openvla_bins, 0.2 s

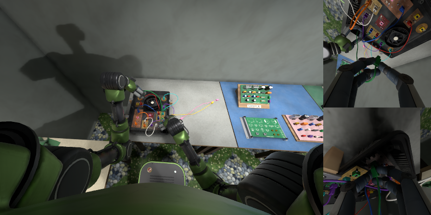R -5 121 810, -51 27 81, -54 63 -55, 0, tips 0 -12 148, 12 7 139, -12 -5 136. L -109 -84 678, 54 32 77, -45 -66 60, 0, tips 0 9 146, 12 -11 145, -12 1 139. Base. Camera 802, 0 -52 -85

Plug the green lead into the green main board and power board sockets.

128 129 130 128 132 137 0 128 128 128 128 128 128 128 128 128 128 128 128 128 128 128 0 128 128 128 128 128 128 128 128 128 128 128 128
